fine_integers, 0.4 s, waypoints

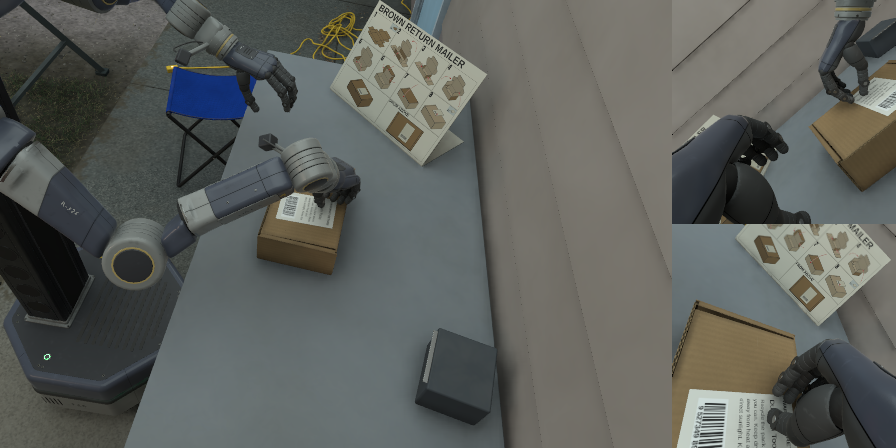R 600 0 912, 1 6 -100, 46 89 6, 12, tips 15 33 125, 21 60 125, 4 61 125, -13 61 122, -28 63 109. L 449 177 975, 42 -9 -90, -88 19 -43, 65, tips 15 -7 124, 21 -87 125, 4 -87 125, -12 -87 122, -27 -90 109. Base. Camera 584 -675 1663, 5 63 -77, 98 11 15
59975,-16,91245,-7416,-30491,-910,1224,1501,3332,12453,2100,6033,12508,394,6078,12537,-1269,6142,12191,-2753,6300,10925,44892,17722,97479,-17740,21941,-4889,6511,1465,-657,12418,2090,-8674,12540,358,-8663,12549,-1247,-8745,12194,-2709,-8958,10907,0,0,0

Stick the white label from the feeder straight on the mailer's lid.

59676,-592,91501,-7405,-30452,-895,1246,1467,3288,12401,2097,6104,12553,395,6030,12560,-1271,6135,12193,-2761,6293,10927,45008,17756,97434,-17742,21945,-4878,6472,1474,-699,12399,2066,-8666,12518,355,-8678,12552,-1250,-8742,12197,-2708,-8960,10922,11,4,1
